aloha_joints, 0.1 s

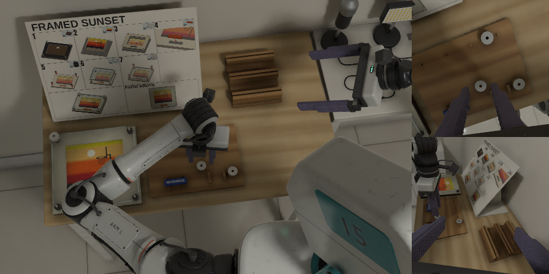R joints 81 43 -77 97 112 -47 146, 531 -1 1066, 19 82 -54, 98 -22 0, 128. L joints 47 51 -52 116 -112 103 52, 400 245 872, 0 0 -100, -4 -100 0, 40. Torso joints 376. Base. Camera -64 210 2131, 38 2 -92, 5 -100 0
[0.829, 0.890, -0.903, 2.030, -1.953, 1.798, 0.905, 0.31, 1.415, 0.749, -1.339, 1.695, 1.961, -0.817, 2.552, 1.00, 0.376, 0.000, 0.000, 0.000]

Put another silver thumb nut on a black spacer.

[0.822, 0.891, -0.906, 2.029, -1.959, 1.792, 0.908, 0.29, 1.414, 0.749, -1.339, 1.695, 1.961, -0.817, 2.552, 1.00, 0.376, 0.000, 0.000, 0.000]
